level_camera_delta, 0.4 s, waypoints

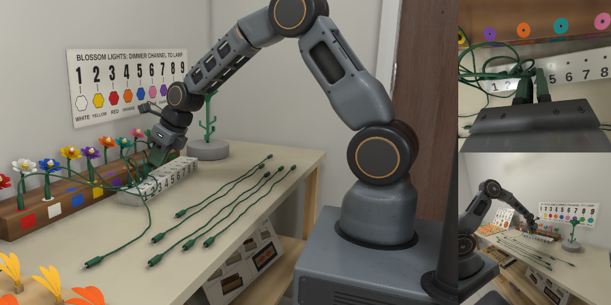R -188 284 1010, -44 88 16, 35 1 94, 10. Base. Camera 366, 0 25 97, 100 0 0

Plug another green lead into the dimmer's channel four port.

R500500500500500500490
